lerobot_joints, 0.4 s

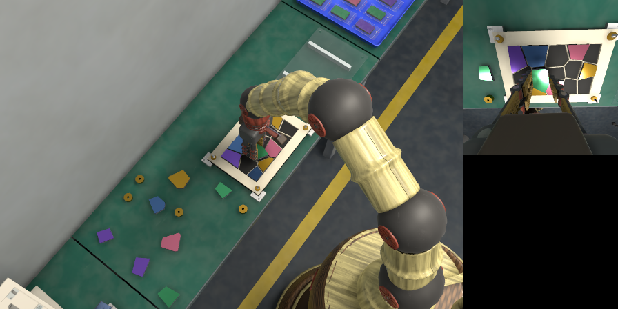R joints 32 21 38 91 0 30 -19, 489 -285 53, -1 0 -100, -23 -97 0, 37. Torso joints 252. Base. Camera 261 308 1520, 18 -34 -92, -92 -40 -3
{"j1.pos": 31.9, "j2.pos": 21.2, "j3.pos": 38.1, "j4.pos": 90.7, "j5.pos": 0.1, "j6.pos": 30.1, "j7.pos": -19.0, "grip.pos": 28, "t1.pos": 252.3, "forward.pos": 0.0, "left.pos": 0.0, "turn_left.pos": 0.0}

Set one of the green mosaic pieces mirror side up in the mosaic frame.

{"j1.pos": 32.0, "j2.pos": 22.1, "j3.pos": 38.4, "j4.pos": 90.2, "j5.pos": 0.1, "j6.pos": 29.3, "j7.pos": -19.0, "grip.pos": 25, "t1.pos": 252.2, "forward.pos": -0.1, "left.pos": 0.1, "turn_left.pos": 0.0}
